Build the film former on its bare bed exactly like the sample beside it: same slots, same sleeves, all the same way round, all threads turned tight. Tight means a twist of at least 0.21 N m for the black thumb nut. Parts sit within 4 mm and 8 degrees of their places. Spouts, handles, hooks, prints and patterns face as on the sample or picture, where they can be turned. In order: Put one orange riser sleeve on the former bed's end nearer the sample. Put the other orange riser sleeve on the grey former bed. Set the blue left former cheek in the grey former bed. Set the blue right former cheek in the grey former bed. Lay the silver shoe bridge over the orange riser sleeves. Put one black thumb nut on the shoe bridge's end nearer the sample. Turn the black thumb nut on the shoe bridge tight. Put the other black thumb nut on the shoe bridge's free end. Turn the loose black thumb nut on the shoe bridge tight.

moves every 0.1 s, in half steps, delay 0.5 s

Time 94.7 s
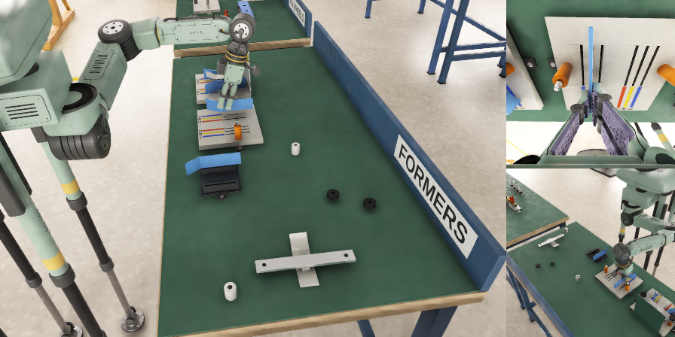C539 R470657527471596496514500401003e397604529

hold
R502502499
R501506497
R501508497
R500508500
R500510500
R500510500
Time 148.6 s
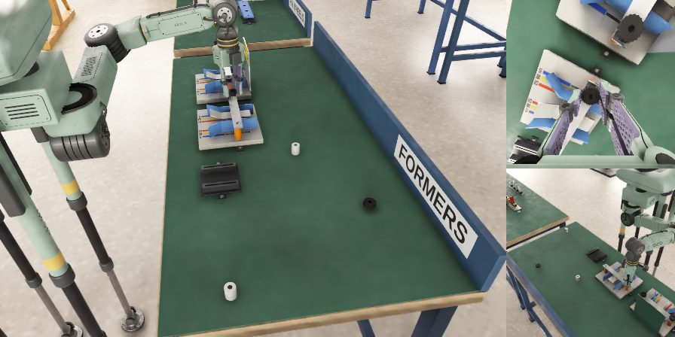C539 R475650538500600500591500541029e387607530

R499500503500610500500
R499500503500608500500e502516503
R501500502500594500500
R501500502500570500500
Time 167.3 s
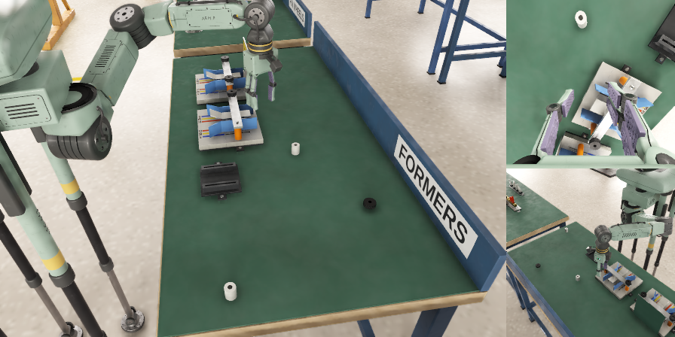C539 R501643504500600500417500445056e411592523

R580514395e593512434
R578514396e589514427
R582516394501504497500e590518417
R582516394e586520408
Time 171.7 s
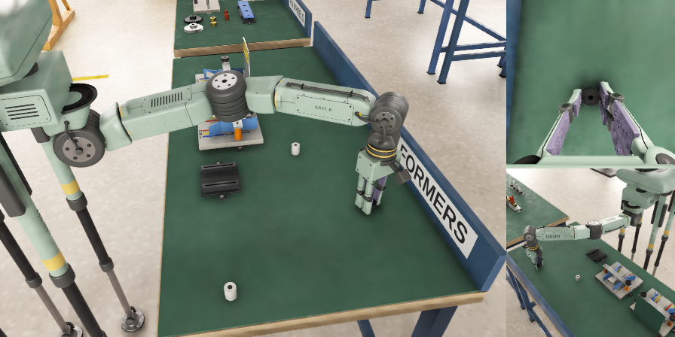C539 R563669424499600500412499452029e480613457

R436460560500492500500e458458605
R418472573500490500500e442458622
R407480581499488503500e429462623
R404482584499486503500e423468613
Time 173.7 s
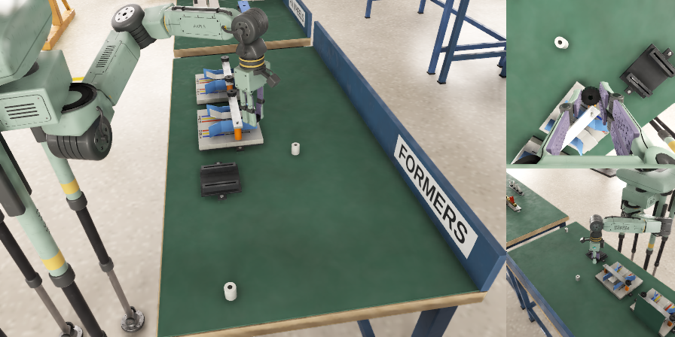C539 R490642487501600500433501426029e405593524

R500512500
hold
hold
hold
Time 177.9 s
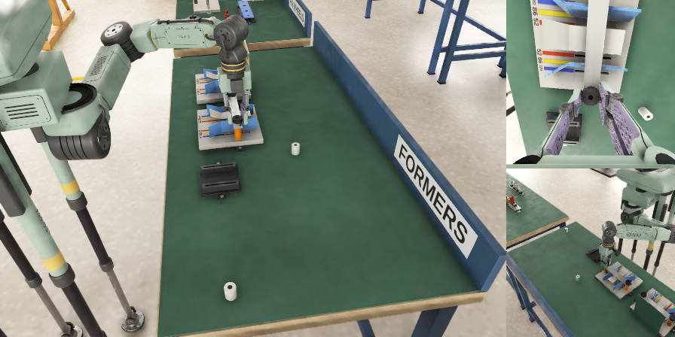C539 R481650495499600500600501501029e399606529

R502500499500612500500e498502501
R500500500500612500500
R502500499500606500500e507532507
R502500499500592500500
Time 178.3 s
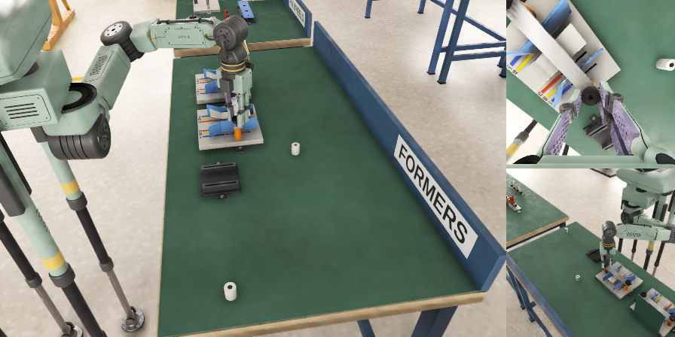C539 R481650495500600501572501431029e399606529

R502500499500570500500
R502500499500540500500
hold
hold
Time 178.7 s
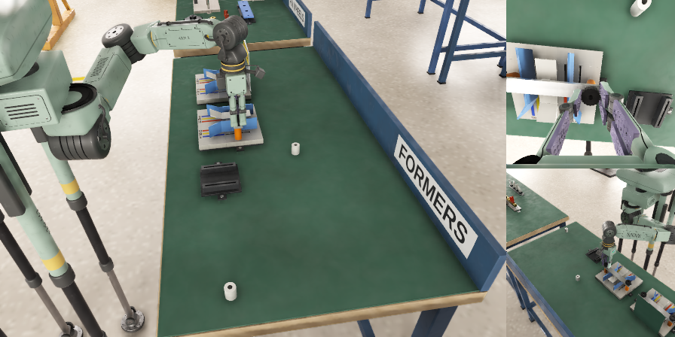C539 R481650495500600501503501400029e400609530

hold
R500500500500500500500
hold
hold
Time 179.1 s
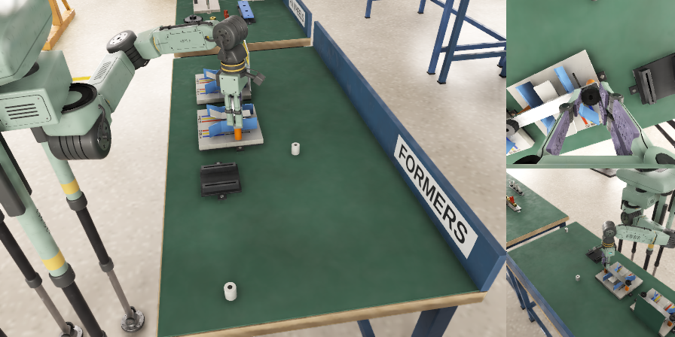C539 R481650495500600501470501404029e401613531

hold
R500500500500500500500
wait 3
R500500500500500500510
R500500500500500500509
hold
hold
R500500500500494500500
R500500500500472500500
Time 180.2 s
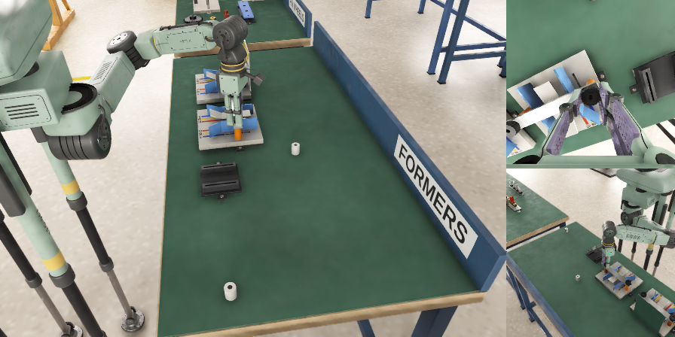C539 R481650495500600501470501405029e401613531

R500500500500446500500e496486498
R500500500500418500500e492472495
R500500500500400500500
R500500500500390500500e489464493
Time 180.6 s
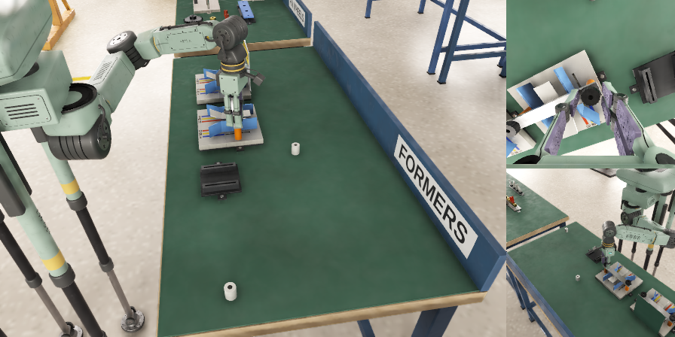C539 R481650495500600501471501404038e401613531

R500500500499390498500e485460491
R500500500500388500500
R499498498500388500500e490458488
R500500500500388500500
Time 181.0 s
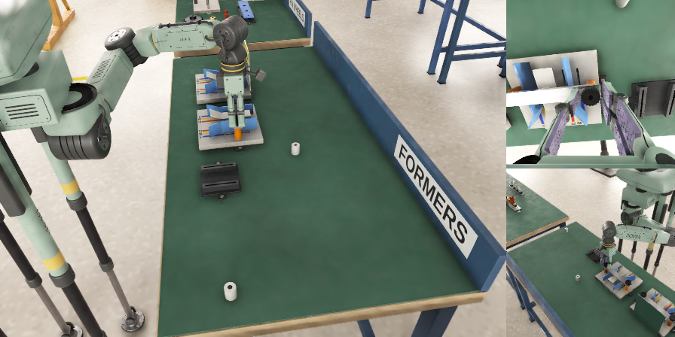C539 R481650495500600501522501402038e400608530

R500498500500388500500
R500500500500390500500e499494498
R500500500500388500500
R500500500500390500500e498502501
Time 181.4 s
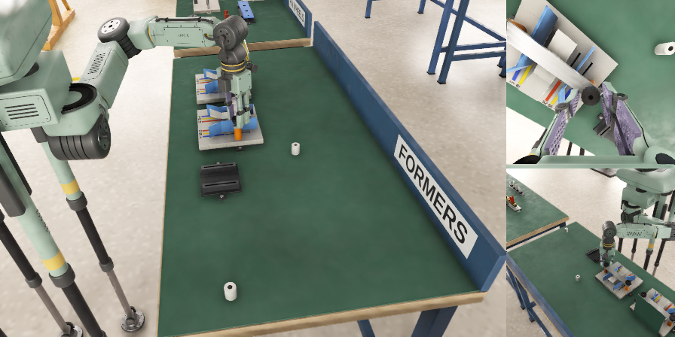C539 R481650495500600500584501445038e398601528

R500498500500390500500
R502500499500392500500e501504502
R500500500500388500500
R500500500500388500500e499506503
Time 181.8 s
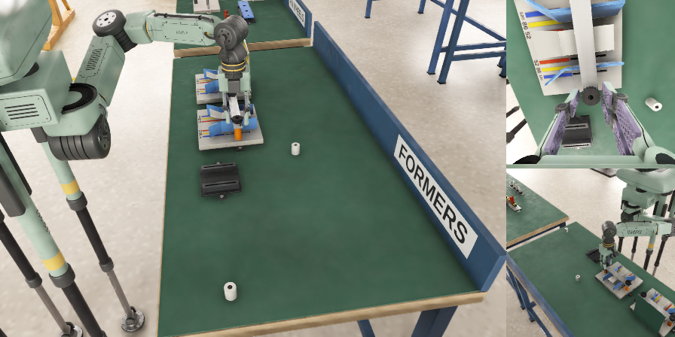C539 R481650495499600500598501521038e397597527

R500500500500390500500e498502501
R500500500500390500500e500500500
R500500500500386500500e498502501
R500500500500390500500e498502501
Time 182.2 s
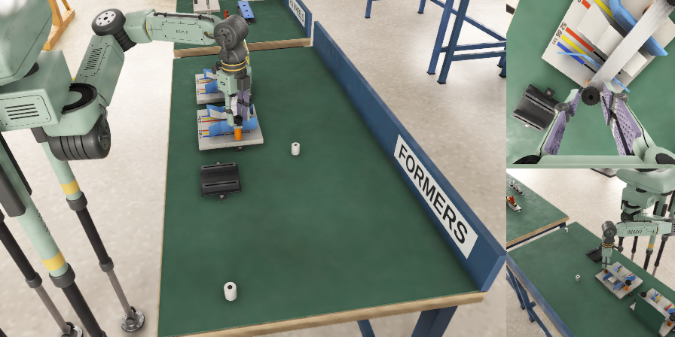C539 R481650495500600500555501584038e397596527

R500500500500388500500e501506502
R500500500500390500500
R500500500500388500500e500502500
R500500500500390500500
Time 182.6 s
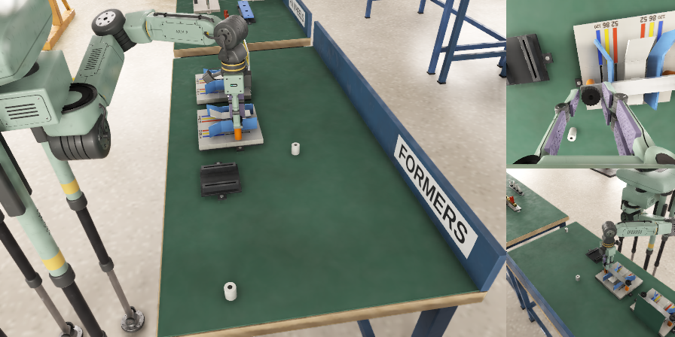C539 R481650495500600500490500600038e397596527

R500500500500390500500e502508503
R500498500500390500500
R500500500500388500500e501504502
R500500500500388500500e499498498
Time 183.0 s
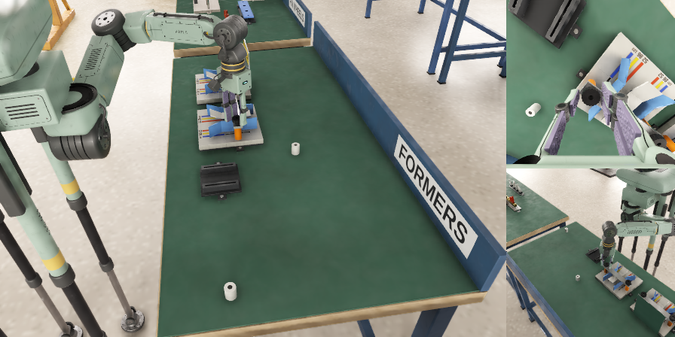C539 R481650495500600500417500556038e396596526

R500500500500392500500
R500500500500410500500
R500500500500432500500
R500500500500464500500
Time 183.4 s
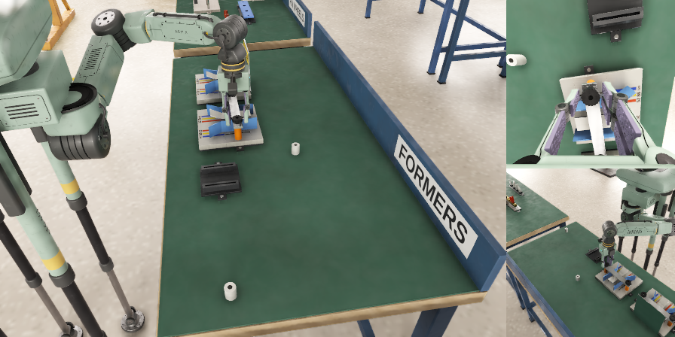C539 R481650495500600500402500482038e396596526

hold
hold
R500500500500500500486
hold
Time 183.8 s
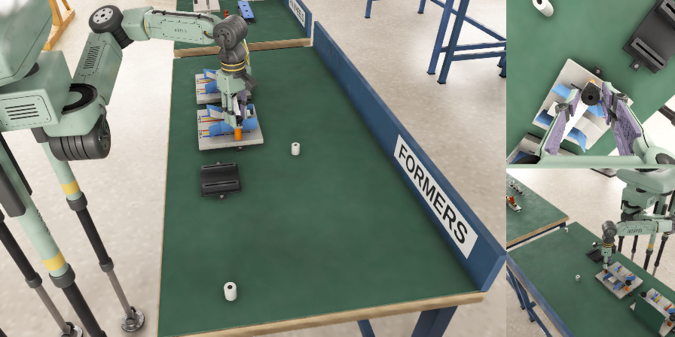C539 R481650495500600500432500426038e396593525

hold
hold
hold
hold
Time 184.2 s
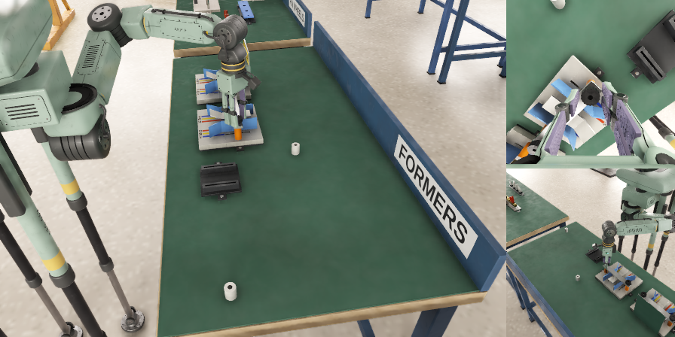C539 R481650495500600500437500423037e396592525

hold
R499500498500516500500
R499500498500538500500e502512506
R499500498500566500500
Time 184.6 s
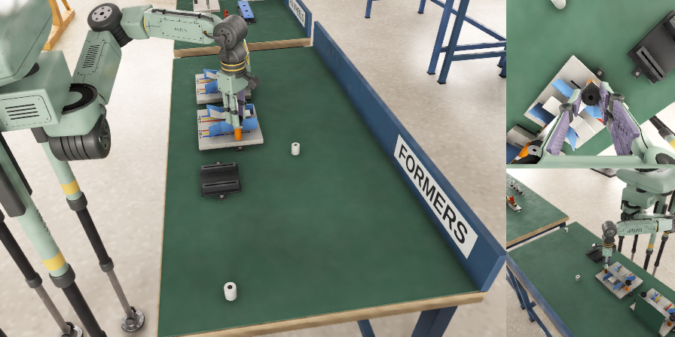C539 R481650495500600500437500423029e396592525

R499500498500592500500e506534513
R499500498500606500500
R499500498500612500500
R500500500500610500500e510540512
R500500500500612500500
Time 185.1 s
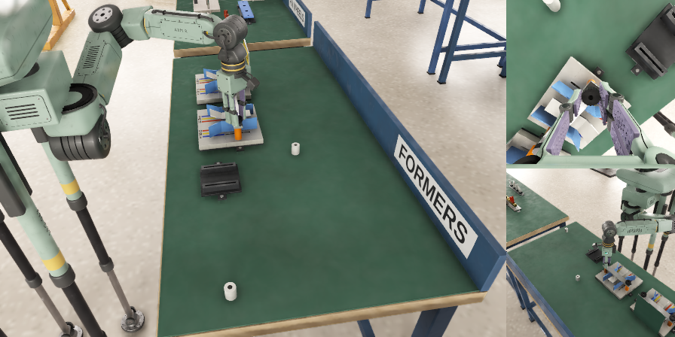C539 R481650495500600500424501435029e396595526

R500500500500612500500e505516504
R500500500500608500500e500500500
R500500500500610500500
R500500500500608500500e500500500
